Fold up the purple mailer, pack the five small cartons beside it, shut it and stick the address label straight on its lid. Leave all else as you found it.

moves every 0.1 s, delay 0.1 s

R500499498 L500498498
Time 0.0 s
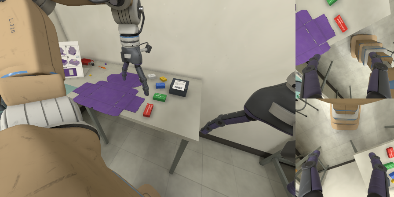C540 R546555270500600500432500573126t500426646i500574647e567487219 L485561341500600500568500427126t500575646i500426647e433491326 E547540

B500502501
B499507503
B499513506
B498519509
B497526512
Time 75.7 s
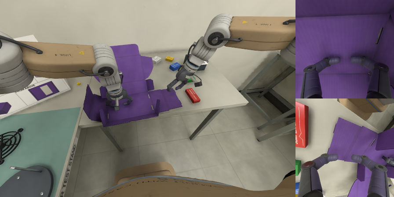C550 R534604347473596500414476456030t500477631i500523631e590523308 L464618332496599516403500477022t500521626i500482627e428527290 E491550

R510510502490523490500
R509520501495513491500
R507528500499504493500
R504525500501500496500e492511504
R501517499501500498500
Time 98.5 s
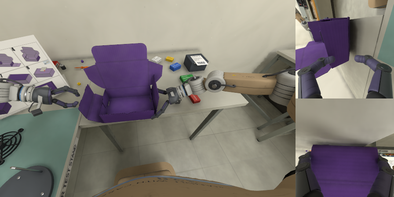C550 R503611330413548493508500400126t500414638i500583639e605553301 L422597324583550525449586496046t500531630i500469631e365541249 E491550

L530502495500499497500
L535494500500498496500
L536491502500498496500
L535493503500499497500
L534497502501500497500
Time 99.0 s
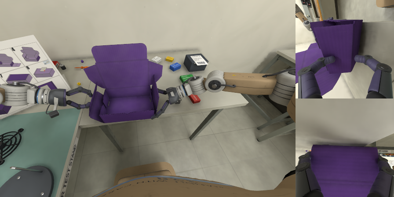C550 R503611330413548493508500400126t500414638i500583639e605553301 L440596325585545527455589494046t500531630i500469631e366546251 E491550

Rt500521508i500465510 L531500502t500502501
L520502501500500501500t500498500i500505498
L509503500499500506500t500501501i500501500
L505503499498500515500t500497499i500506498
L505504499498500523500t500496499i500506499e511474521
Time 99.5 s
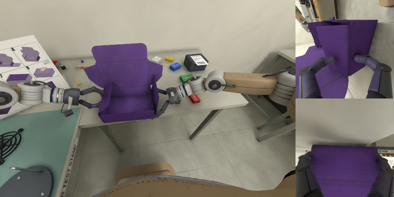C550 R503611330413548493508500400126t500414638i500583639e605553301 L449598325581553526447584494043t500531630i500472630e369545256 E491550

Ri500464510 L505505499497500529500
L504506499497500530500t500496499i500505499
L502508499497500530500i500504500
L501509499497499527500t500498500
L500511498498499522500t500498500i500503500
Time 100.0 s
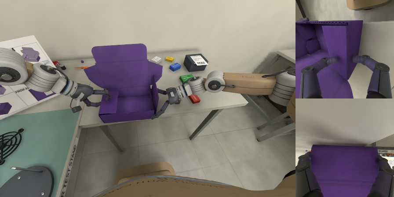C550 R503612330413548493508500400126t500414638i500583639e605554301 L449603325544587523412547490031t500526629i500478628e381531271 E491550

L499512496500499518500t500498500i500503500
L498514494502499517500t500498500i500503500
Ri500463510 L499514493504498517500t500498500i500503500
L498514492505498515500t500498500i500504500
L497512492506498512500t500498500i500505500
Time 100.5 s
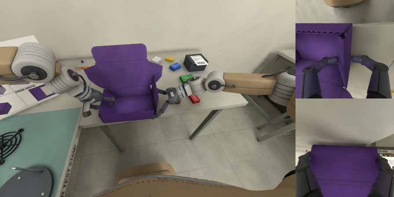C550 R503612330412548493508500400126t500414638i500582639e605553301 L448610324518595526403522489027t500523629i500479629e390527278 E491550

L496510492506499509500t500498499i500506499
R500499499 L496509493506499506500t500498499i500507498e509500505
L496507494504499504500t500498499i500508497e505502503
L496504496503500502500t500498499i500509497e501503501
L497503497501500499500t500498499i500509497
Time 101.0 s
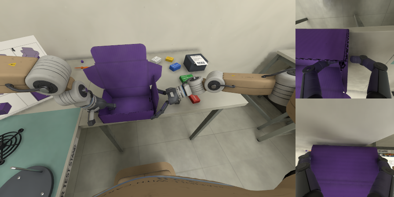C550 R502612330412548493508500400126t500414638i500582639e604554301 L447614321506593536401511489024t500520628i500479629e396527281 E491550

L497501498500500498500t500497500i500511497
L497500498500500495500t500497500i500511497
L497499498501500492500t500496499i500512496
L497499498501500490500t500496499i500513495
Rt500520508 L498498498501500491500t500495498i500513494
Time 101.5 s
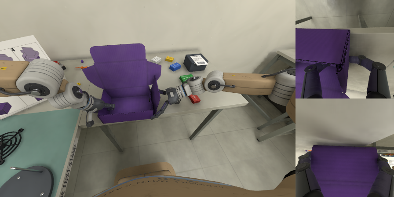C550 R502612330412548493508500400126t500414638i500582639e604553301 L447614321516591538403521489017t500516627i500482629e389530278 E491550

L498498498501500493500t500494498i500515493
Li500516492
L499500499499500504500t500493497i500517491
L500501499498500512500t500492497i500518490
L500503499498500515500i500518490
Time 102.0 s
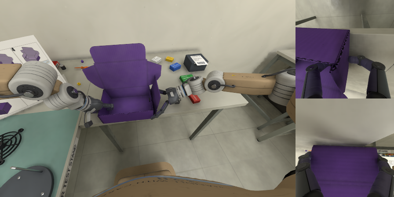C550 R503612330413548493509500400126t500414638i500582639e605553301 L447615321513592537402518489013t500515627i500485630e391529279 E491550

L500504499498500515500t500492497i500518490
L500505498498500515500t500491497e539492517
L500505498498500514500e539490514
L501504498499500509500t500491497i500515492
hold
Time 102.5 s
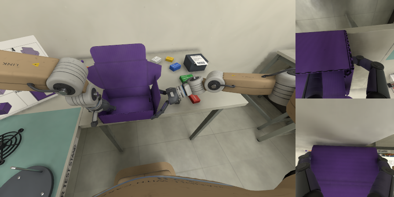C550 R503612330412548493509500400126t500414638i500582639e604554301 L446616321490593535401493489005t500512627i500490627e408524286 E491550

L500501498500500493500t500490496i500516492
L499498498501500485500t500489495
L499498498501500488500t500488494i500518490
Lt500487493i500520487
Lt500486492i500522485
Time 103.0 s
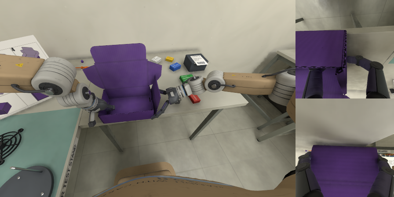C550 R503612330413548493509501400126t500414638i500582639e605553301 L446615321502593536401507489004t500511628i500490629e399525283 E491550

hold
Rt500514506i500472509 Lt500486491i500524483
Rt500505502i500491504
Rt500499499i500501499
Rt500497498i500503499
Rt500495496i500505498
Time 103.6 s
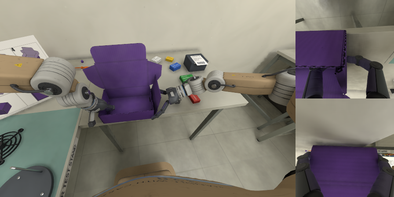C550 R503612330413548492509500400126t500411636i500586637e605553301 L446615321502593536401507489004t500511628i500490630e399525283 E491550

Rt500487490i500515493
Rt500488490i500517490
Rt500493494i500511493
Rt500498499i500503497
hold
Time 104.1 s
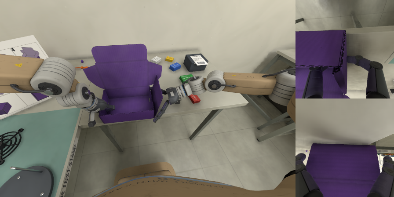C550 R503612330413548493508500400126t500398626i500601630e605553301 L446615321502593536401507489004t500511628i500490630e399525283 E491550

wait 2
R503497499498501499500
R518492502490506496500e509489497
R533487505482512494500e518483492
R540482506478515492500
R539479505477515492500
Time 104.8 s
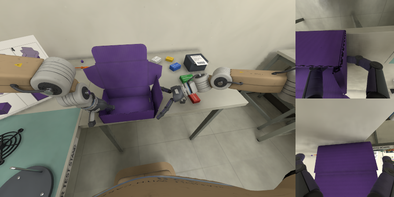C550 R513608332415552494495482402126t500398626i500600630e612547297 L446615321502593536401507489004t500511628i500490630e399525283 E491550

R538476504477515492500
R537474503477514492500
R538473503476514491500
R535474503477514492500
R521482502486509495500
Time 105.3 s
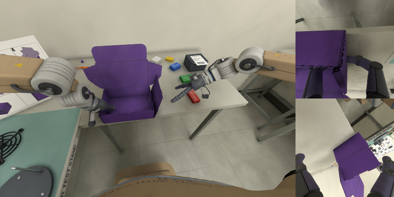C550 R534596335422562493464446424126t500398626i500600630e620538291 L446615321502593536401507489004t500511628i500490630e399526283 E491550

hold
hold
hold
hold
R500499499499500500500
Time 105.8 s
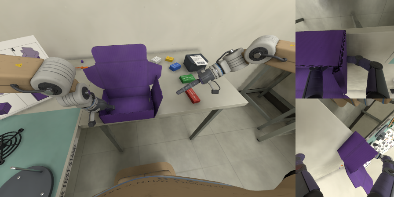C550 R538593335423564492459441430126t500398626i500600630e620537291 L446615321502593536401507489004t500511628i500490630e399525283 E491550

Rt500501501i500501500
Rt500507507i500494505
R499498498t500517514i500483512
Rt500523516i500476515
Rt500520512i500479512
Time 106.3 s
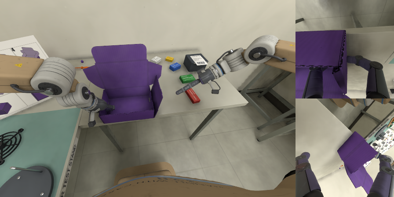C550 R538593335423564491459441431126t500414640i500587640e620537291 L446615321502593536401507489004t500511628i500490630e399525283 E491550

hold
hold
Rt500501501
hold
R498494499498503499500t500505500i500495500 Lt500487492i500522485
R495485499495507497500t500505500i500495500 Lt500488493i500520486
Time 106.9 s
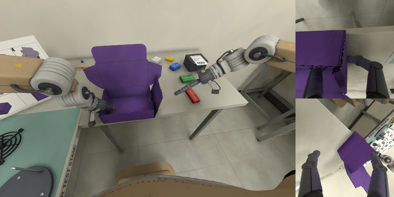C550 R538593335423564491458440431126t500426646i500574647e620536291 L446615321502593536401507489004t500511628i500490630e399525283 E491550

R494479498492511497500t500505500i500495500 Lt500489494i500519488
R493477498491512497500t500504500i500495500 Lt500490494i500518488
R494478499490512496500i500495500 Lt500491495i500517489
R494478499490512496500t500503500i500496500 Li500516490
R494478499491512497500t500503500i500496500
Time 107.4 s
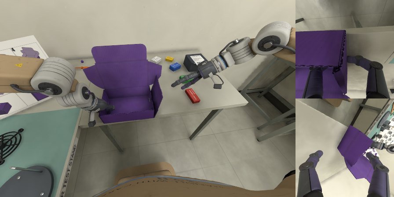C550 R535583335426568497442434452114t500434646i500564647e620532291 L446615321502593536401507489004t500511628i500490630e399525283 E491550

R494478500491512497500t500503500i500496500
R494479499490512497500t500503500i500496500
R493480500491512497500t500503500i500496500e492485504
R491482500491511497500t500503500i500496500e490486506 Lt500492495
R488483501491511497500t500503500i500496500
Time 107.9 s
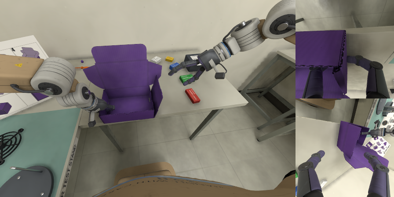C550 R532572336430572501430432478103t500439646i500559647e617526293 L446615321502593536401507489004t500511628i500490630e399526283 E491550

R483485500493508498500t500503500i500496500
R477486499497503501500t500503500i500496500
R473488498499500502500t500503500i500495500 Li500515491
R471491499500500503500t500498500i500495500
R470493499500500503500i500495500
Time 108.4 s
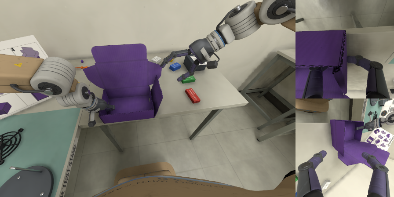C550 R521566336431572501428431491092t500444646i500552647e609523298 L446615321502593536401507489004t500511628i500490630e399525283 E491550

R470494499500500503500i500495500
R471494499500500503500i500495500
R470493499500500503500i500495500
R470494499499499503500i500495498
R470496499i500495496
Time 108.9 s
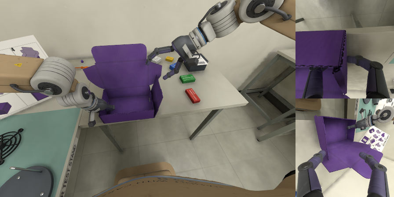C550 R505563336427568500432427491088t500440646i500545647e599523304 L446615321502593536401507489004t500511628i500490630e399525283 E491550

R470498500500500502500i500494494
R471501499500500503500i500495493
R471504499500500503500i500496493
R472506499500500503500i500496493e480505507
R472508498500500503500i500496494e480506506
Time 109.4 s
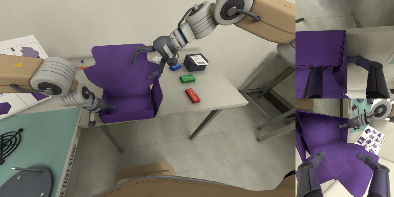C550 R489564337424565498435424491079t500440646i500536637e588525308 L446615321502593536401507489004t500511628i500490630e399525283 E491550

R472510499500500503500i500496495e479508506
R473510499500500503500i500496497
R473509499500500503500i500496498
R473509498500500503500i500496499
R473509498500500503500i500494500
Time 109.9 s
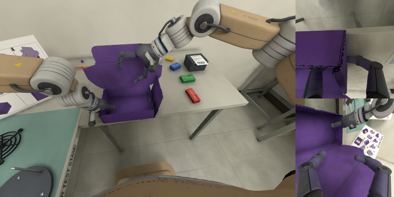C550 R475569336421561497439421492073t500440646i500530631e578530311 L447615321502593536401507489004t500511628i500490630e399525283 E491550

R473511498499500502500i500495500
R474510498500500502500i500495500
R473511497500500502500i500495500
R473510497500501502500i500495500
R480508497500501502500i500495500
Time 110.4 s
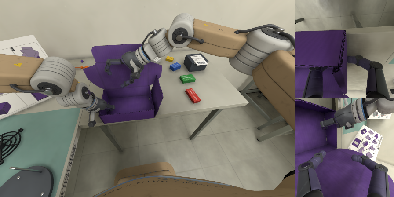C550 R460576336419558496442419492065t500441646i500522631e565535312 L447615321502593536401507489004t500511628i500490630e399525282 E491550

R491503498i500495500
Ri500495500
Ri500495500
Ri500495500
R500499499i500495500
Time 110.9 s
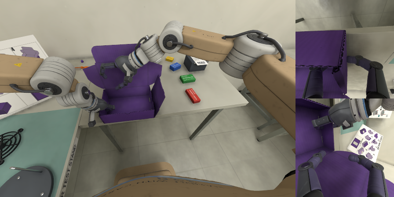C550 R456577336418557496443418493058t500440646i500515631e563536312 L447615321502593536401507489004t500511628i500490630e399525282 E491550

R491504498t500502500i500498499
R480509497500500501500t500508501i500495497
R474511496t500502500i500495500
R474511496500500502500
R475511496t500497499i500497501
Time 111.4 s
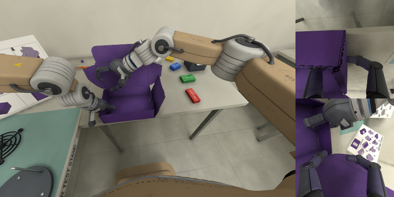C550 R447581335417556496444417493047t500445647i500509630e554539310 L447615321502593536401507489004t500511628i500490630e399525283 E491550

R476511496i500496500
R479509497501501501500t500498500
R483508497500501502500t500496500
R490509497t500501501i500495497
R496510498500500501500t500504502i500495497
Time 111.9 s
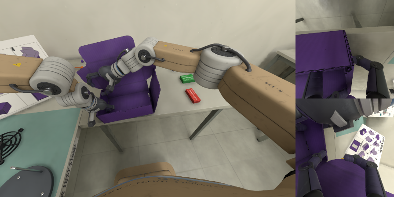C550 R436587334416555496446416493048t500440646i500504630e543543307 L446615321502593536401507488005t500513629i500491629e399525282 E491550

R499510498t500506502i500495497 L503500499
R499511498t500505501i500496498 Li500513493
R499511498t500504500i500497498
R499510498t500503500i500497498
R499509497t500503501 L503501499
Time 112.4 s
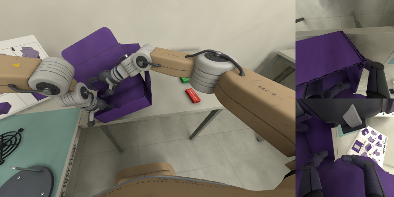C550 R436592334417555496445417493034t500448647i500498627e542545307 L446615321503593536401507488007t500515630i500491629e398525282 E491550

R499510497t500502501i500498498 L503503500
R497511497t500501502i500498499 L503505500
R496511497t500499502i500498499 L503506499t500487493i500512495
R494509496t500498502i500498499 L502506499
R493508496t500497502i500498499 L502506499t500488495i500513494
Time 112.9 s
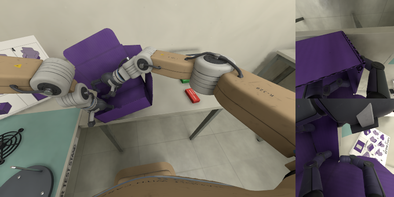C550 R437595335417556497444417493020t500459646i500495624e542546307 L445615322502593537401507488007t500515629i500492628e398526283 E491550

R492506496t500497502i500497498
Rt500497502
hold
Rt500507500i500498499
Rt500513499
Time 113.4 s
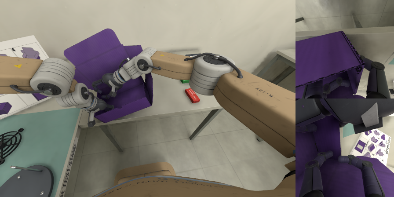C550 R437596335418557496444418493014t500461645i500492623e541547307 L445615322502593536401507488006t500515629i500492627e398526283 E491550

hold
Rt500512499i500497499 Lt500486493i500515492
R495500496t500511498i500497498 L505506499i500516492
R495500496 L505507499t500485493
R494500496t500509499 L505508499
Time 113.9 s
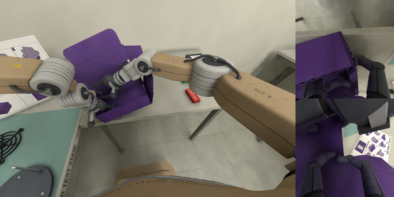C550 R437598335417556496444417493003t500469644i500489621e542548307 L445615321502593536401507488007t500515629i500492627e398526283 E491550

Rt500511495i500499500 L504508499
R493499496t500513485 L504508499
Rt500513482
Rt500508487
Rt500502496i500501502
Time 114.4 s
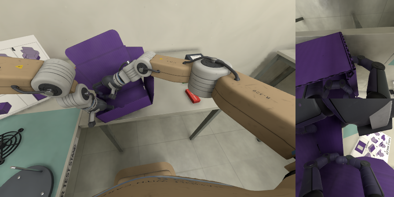C550 R436598334417555496445417493000t500479630i500487618e541549306 L446616322502593536401507488007t500515629i500492627e399527283 E491550

Rt500502498i500502504
hold
Rt500505497i500500503 L503507499t500483492i500518491
R501500498 L503508499t500483491i500518490
R501501498 L503509499i500519490
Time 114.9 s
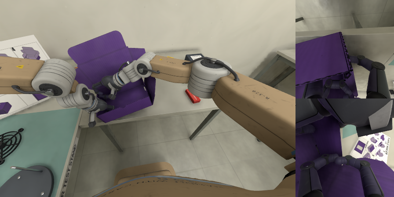C550 R436598334416554496446416493000t500478629i500486617e542549306 L446616322502593536401507488007t500515629i500492627e399527283 E491550

R500501498t500505497i500500503 L503510499
R500501498
hold
hold
hold
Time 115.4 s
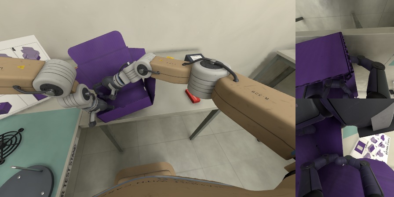C550 R436599335416554496446416493000t500479629i500486617e541550306 L446616322502593537401507488007t500515629i500492626e399527283 E491550

R500501498t500507496i500498501 L503510498t500481490i500521489
R500502498 L503511498i500521488
R500502498t500507496 L503512498t500481489
R500502498 L503513498
hold
hold
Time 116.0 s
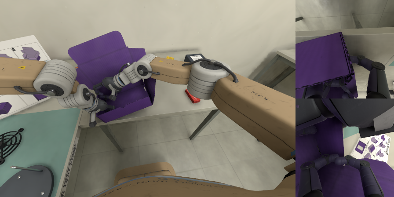C550 R436600335416554496446416493000t500479628i500486616e541550306 L446617322502593537401507487007t500515629i500492624e399528284 E491550

hold
hold
hold
R503498499t500506498i500498503 L502507498500501500500
R507497499t500503500i500508508 L502505498500501501500
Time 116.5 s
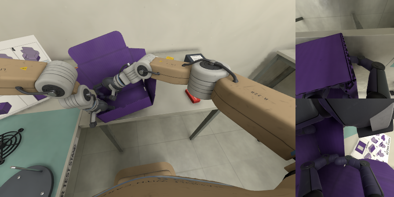C550 R436600334416554496446416493000t500479628i500486616e542550306 L446617322502593536401507487006t500515629i500492625e399528283 E491550

R510496499t500496500i500528513e511496505 L502503498499501502500
R510495499t500491502i500539514 L502502498499500503500
R510494499t500490502i500534511 L502500498500500503500
R510495500t500493502i500525503 L501499498i500523485
R510495500t500497501i500512501 L501499498500501501500
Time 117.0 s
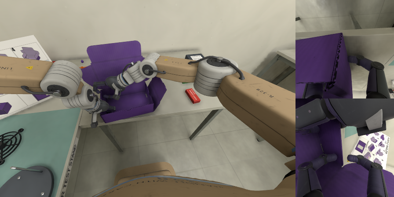C550 R441598334416554496446416493035t500470631i500521631e548549308 L446617321498593536401503487005t500513630i500492628e403527284 E491550

R513493499500500499500i500506500
R526485498502501492500 L501499499500500500500
R539477496503501484500t500501499
R541479495504501479500
R535487496505501476500t500501499 Lt500486491i500519487
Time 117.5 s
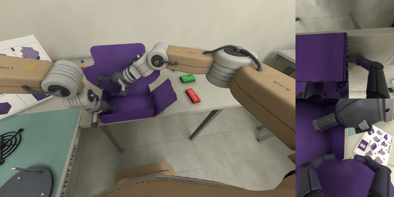C550 R454592334425566500434425491045t500469631i500530631e558537311 L446617321498593536401502487004t500513630i500492628e403527284 E491550

R533493497505501474500 Lt500490494i500514492
R533495496505501472500 Lt500491495i500512493
R533496496505501473500 Lt500492496i500511494
R532500497505501473500 Lt500490494i500513492
R527517497504501476500e469488486 Lt500492496i500511494
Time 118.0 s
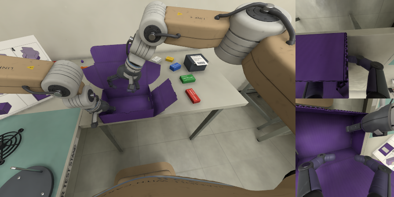C550 R473590333462592509408464487044t500470630i500530631e548519306 L446617321498593536401502487004t500513630i500492628e403527284 E491550

R521536497504501480500e470506490
R517546498504501483500e471517492
R516547497503500485500e473523493 Lt500490495i500514492
R511540498502500490500 Lt500489493i500516489
R506534498501500495500 Lt500487492i500518487
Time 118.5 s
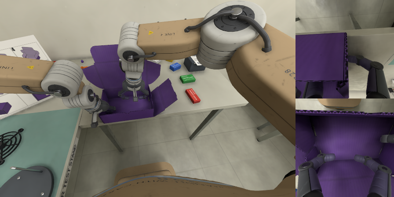C550 R483610333494599514401496487044t500470630i500530631e535526302 L447617321498593536401503487004t500513630i500492628e403527284 E491550

R503522498501500498500 Lt500486491i500520485
R502510499 Lt500484490i500522483
R501506499 Lt500483489i500523482
R501507499 Lt500487492i500520486
R501507499
